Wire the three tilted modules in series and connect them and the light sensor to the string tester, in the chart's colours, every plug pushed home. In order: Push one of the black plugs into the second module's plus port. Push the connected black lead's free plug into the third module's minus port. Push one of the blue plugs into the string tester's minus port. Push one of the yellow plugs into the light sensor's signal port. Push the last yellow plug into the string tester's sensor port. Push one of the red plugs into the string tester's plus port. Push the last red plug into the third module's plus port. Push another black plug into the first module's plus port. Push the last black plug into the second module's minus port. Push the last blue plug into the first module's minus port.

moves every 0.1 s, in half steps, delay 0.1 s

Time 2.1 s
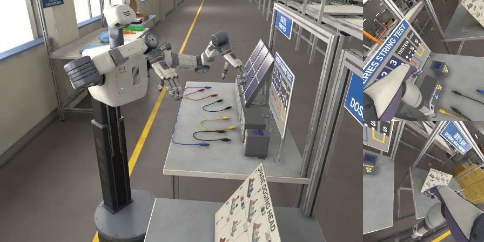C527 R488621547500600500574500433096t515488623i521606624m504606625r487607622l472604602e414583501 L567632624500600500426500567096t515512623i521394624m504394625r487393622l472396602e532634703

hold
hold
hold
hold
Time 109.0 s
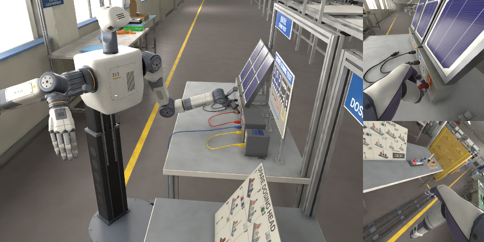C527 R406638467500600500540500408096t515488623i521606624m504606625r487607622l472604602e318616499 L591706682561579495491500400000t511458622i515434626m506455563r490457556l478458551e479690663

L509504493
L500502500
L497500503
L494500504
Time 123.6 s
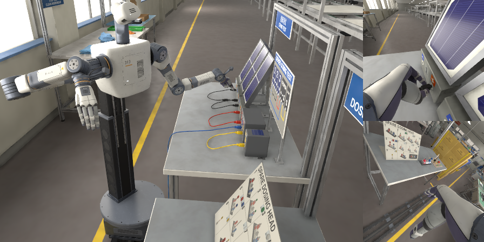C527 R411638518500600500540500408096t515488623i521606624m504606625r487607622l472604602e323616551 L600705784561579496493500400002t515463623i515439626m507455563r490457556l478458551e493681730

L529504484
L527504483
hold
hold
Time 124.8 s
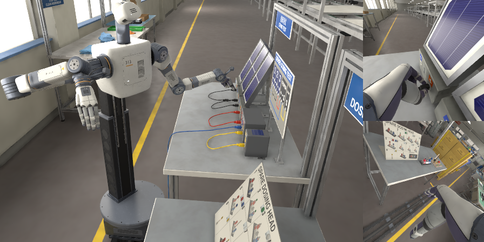C527 R412639518500600500539500408096t515488623i521606624m504606625r487607622l472604602e323616551 L602706784562579495492500400001t512462622i515438626m507455563r490457556l478458551e493680731

Lt505473487i506533484
hold
L496498500t503485495i503517494
L496498500t500501500i499500500
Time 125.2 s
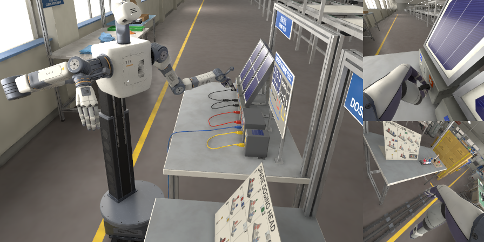C527 R412639518500600500540500408096t515488623i521606624m504606625r487607622l472604602e323616551 L602706784562579495492500400001t512463622i516438626m507455563r490457556l478458551e493680731

L494498500t500502500i499498500
L494498500t500504500i498496500
L491492501t501510500i499491499m500500502r500501502l500501501
L491484501t501517501i499486499m500503504r500500504l500500503
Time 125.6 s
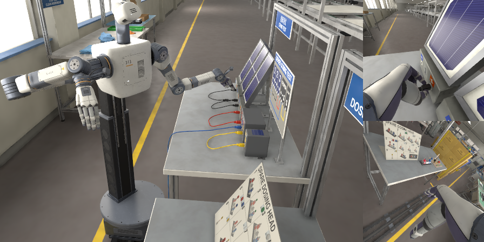C527 R412639518500600500540500408096t515488623i521606624m504606625r487607622l472604602e323616551 L601705784561579495492500400006t512466623i515435626m507455563r490457556l478458551e492680731

L484474497t502514501i500490499m500500505r500501504l500501503
L474464489i500496500m500500506r500503504l501502506
L461460475m500500506r500503504
L446462453m500500506r500502504l500500503e449522492
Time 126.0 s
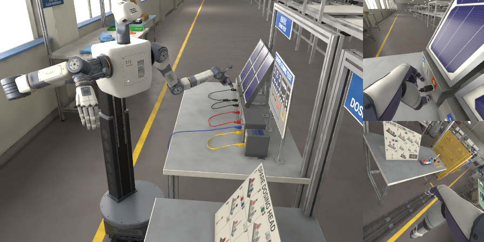C527 R412639518500600500540500408096t515488623i521606624m504606625r487607622l472604602e323616551 L598701784562579495492500400026t514481624i515424625m507456568r490459560l478460555e489681731

L439474433500502500500r500500502l500500502e438528483
L435490416500504500500r500500502e431532469
L440506412500504500500e433532459
L443520413500504500500r500500502
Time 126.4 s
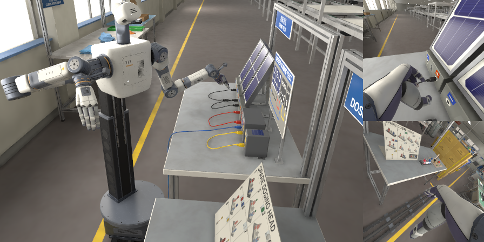C527 R412639518500600500540500408096t515488623i521606624m504606625r487607622l472604602e323616551 L586695772562579495491500400027t514482624i515425626m507456574r490460564l478460559e478686728

L452530428500504500500r500499501l501500501
L466540447500504500500
L480540470
L491536485
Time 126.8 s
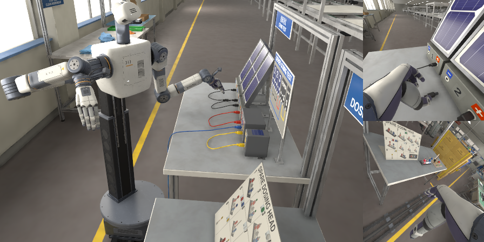C527 R412639518500600500540500408096t515488623i521606624m504606625r487607622l472604602e323616551 L576700758562579494489501401027t514482624i515425626m507456574r490460566l479461560e467691719

L496524494499502502500
L501512498
hold
hold
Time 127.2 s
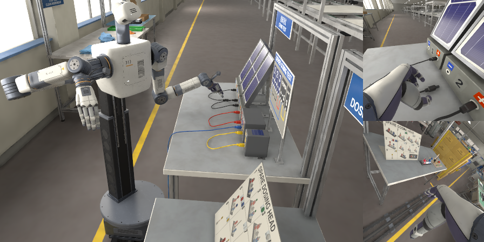C527 R412639518500600500540500408096t515488623i521606624m504606625r487607622l472604602e323616551 L575705756561579493487500401027t514482624i515425626m507456574r490460566l479461560e464692717

hold
L511506505t500496501i500506500
L523514507
L531524509498498499500t500496500i500507499
L529530508t500495500i500507500e523500503
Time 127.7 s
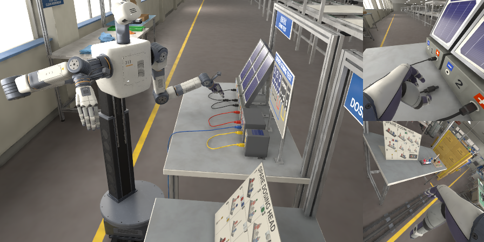C527 R412639518500600500540500408096t515488623i521606624m504606625r487607622l472604602e323616551 L577707757561579493487500401022t514479625i515429626m507456574r490460566l479461560e466692717

L523534507t500495500i500506500
L515532506i500505500
L506526502t501495500i501506500
L503520499t501495500i501506500
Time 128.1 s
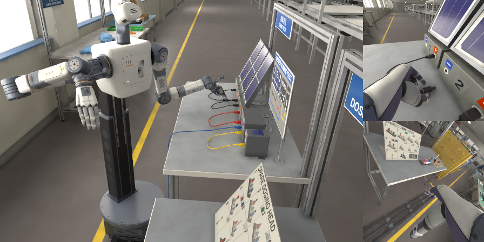C527 R412639518500600500540500408096t515488623i521606624m504606625r487607622l472604602e323616551 L582713758561579492488499401014t515474625i515436626m507456574r490460566l479461560e470692717

Lt500494500i501506500
L500504500t500495500i501506500
Lt500499500i500502500
Lt501488496i502512495m500500499r500500499l500500499
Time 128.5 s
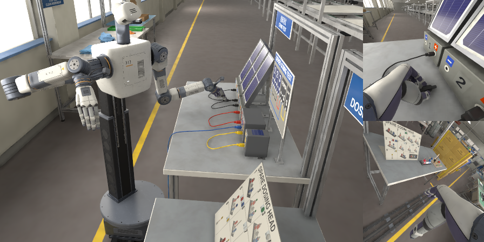C527 R412639518500600500540500408096t515488623i521606624m504606625r487607622l472604602e323616551 L582715758561579492488500401006t515470625i516441626m507456574r490460566l479461560e470692716

Lt502477491i504522489m500500497r500500497l500500497
Lt504468486i506529484
Li506528486m500500497r500500497
Lm500500497r500500497l501499498
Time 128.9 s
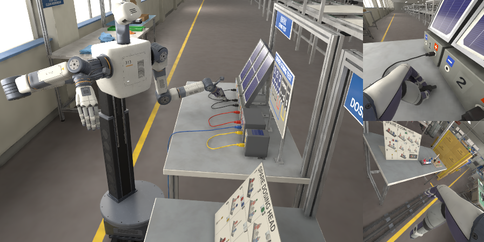C527 R412639518500600500540500408096t515488623i521606624m504606625r487607622l472604602e323616551 L582715758561579492488500401004t515468624i516443625m507456572r490460564l479460557e470692716

Lm500500497l501499498
L498494499i506529485m500500497r500500497l501499498
L496482498t503471487m500500497r500500497l500500498
L493464501
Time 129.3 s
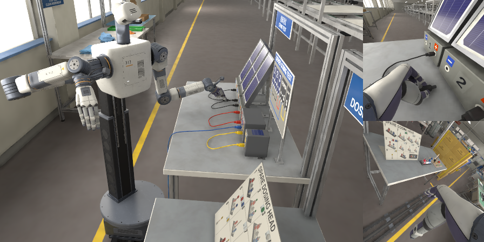C527 R412639518500600500540500408096t515488623i521606624m504606625r487607622l472604602e323616551 L582715758561579492488500401003t515467624i516443625m507456568r490460561l479460555e470692716

L490446504m500500497r500499497l500500498
L494440515502496501500e507490520
L506450531500492500500m500500497l500499498
L526472535500492500500
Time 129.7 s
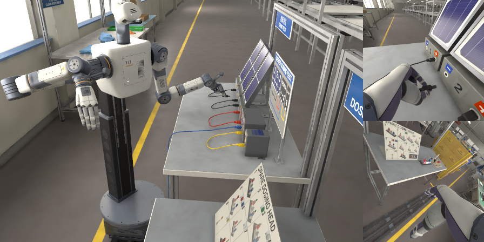C527 R412639518500600500540500408096t515488623i521606624m504606625r487607622l472604602e323616551 L581706759561579493489500401003t515467624i516443625m507456565r491459557l479459553e470692718

L546496519500494500500m500499498r499499499
L551510502
L544510494
L525506497r500498499
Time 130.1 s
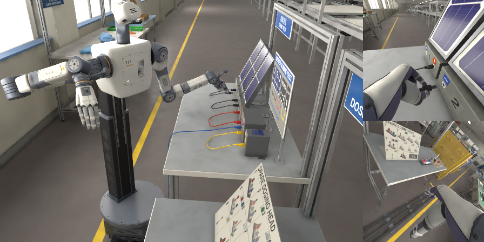C527 R412639518500600500540500408096t515488623i521606624m504606625r487607622l472604602e323616551 L588704763562579496493500400004t515467624i516443625m507455563r490458556l478459551e479690720

L512502498
hold
hold
hold
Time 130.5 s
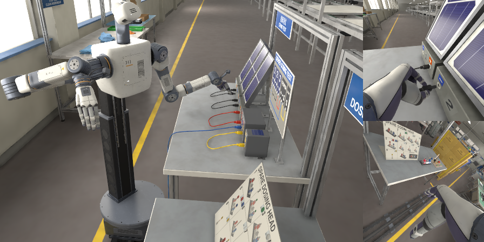C527 R412639518500600500540500408096t515488623i521606624m504606625r487607622l472604602e323616551 L591704763562579496493500400004t515467624i516443625m507455563r490457556l478459551e482689719

L506500500500498500500
L515502500500496500500
L517506501
L512508503
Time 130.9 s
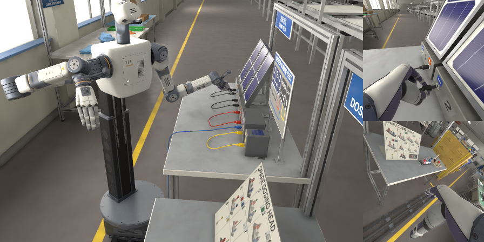C527 R412639518500600500540500408096t515488623i521606624m504606625r487607622l472604602e323616551 L593705763562579497495500400004t515467624i516443625m507455563r490457556l478459551e483689719

L508510506
L507508505
L506502500
L508496497
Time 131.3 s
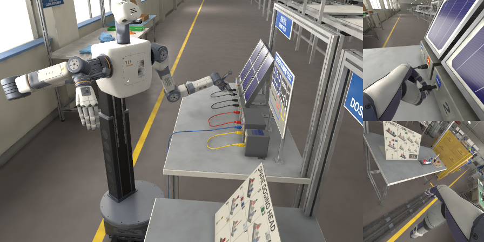C527 R412639518500600500540500408096t515488623i521606624m504606625r487607622l472604602e323616551 L595706764562579497495500400004t514467624i516443625m507455563r490457556l478459551e485689719

hold
Lt505471488
hold
hold
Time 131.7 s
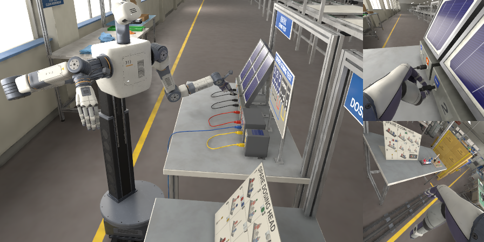C527 R412639518500600500540500408096t515488623i521606624m504606625r487607622l472604602e323616551 L596706763562579497495500400004t514467624i516443625m507455563r490457556l478459551e486689719

L507500494t505470487i506530485e505498504
L513500490
L518502488
L521502487
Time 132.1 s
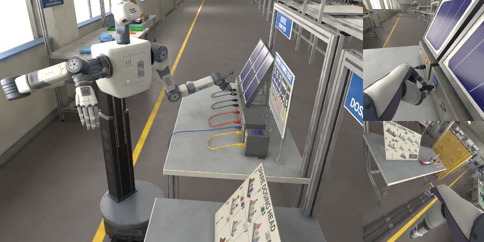C527 R412639518500600500540500408096t515488623i521606624m504606625r487607622l472604602e323616551 L597706763562579497495500400004t515467624i516442625m507455562r490457556l478459551e487688719

L521502485
L524502484
L527504483
L527506481t507473488i507532483
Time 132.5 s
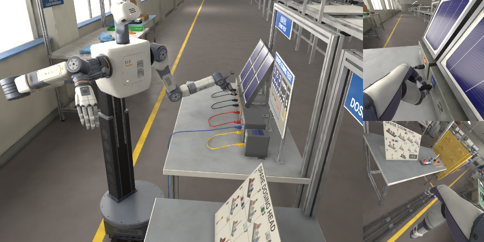C527 R411638518500600500540500408096t515488623i521606624m504606625r487607622l472604602e323616551 L598705762561579498496500400002t513465623i515440626m507455562r490457556l478459551e489688718

L523506481
L520504483t506474488
hold
hold
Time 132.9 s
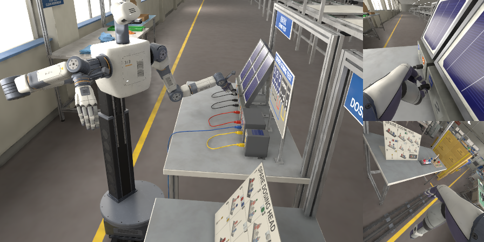C527 R411638518501600500540500408096t515488623i521606624m504606625r487607622l472604602e323616551 L599706761561579498497501400001t511462622i515437626m507455562r490457556l478459551e490688717

hold
hold
L509502493
L500500500
L496500505
